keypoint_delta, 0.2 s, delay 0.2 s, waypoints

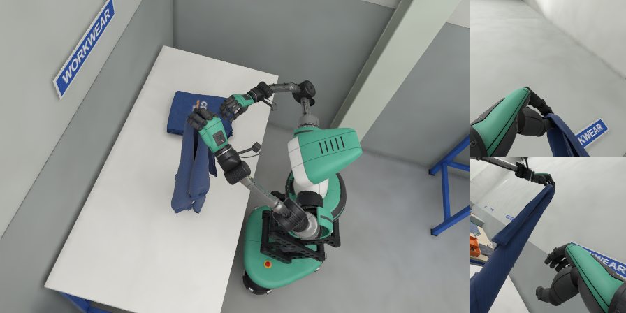R 140 1371 1037, -62 61 -50, -48 -79 -37, 48, tips 15 16 125, 21 80 126, 4 79 125, -13 78 121, -27 80 110. L 8 976 748, -60 27 75, 19 96 -20, 0, tips 15 -37 126, 21 -52 126, 9 -52 127, -12 -47 122, -28 -49 109. Base. Camera 2623, 10 85 52, 99 -12 0

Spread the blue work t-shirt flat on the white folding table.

R488541479478462467501456481t500501500i500497500m500499500r500499500l500499500 L500500499500500500500500500t504463482i499518491m496513492r500499500l500500500
